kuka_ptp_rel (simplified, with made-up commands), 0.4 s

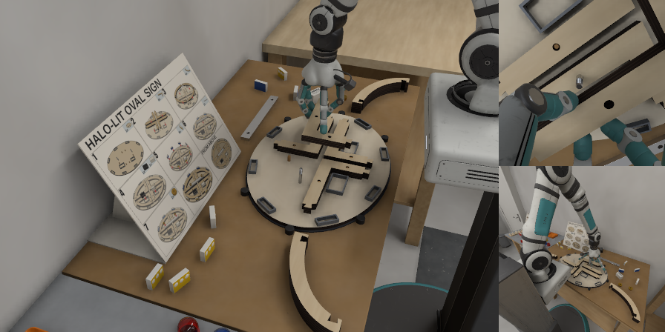R joints 23 20 132 0 28 -19, 413 -147 99, 1 0 -100, 100 -7 1, 31, tips 0 -19 147, 113 -36 129, 15 22 147, -14 21 146, -113 -36 129. Torso joints 763. Base. Camera 281 1014 786, 21 -77 -60, -96 -26 -1

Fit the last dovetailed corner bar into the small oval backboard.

PTP_REL {A1 -3.78, A2 -3.95, A3 6.47, A4 -0.14, A5 -2.79, A6 -29.89}
GRIP(16.4)
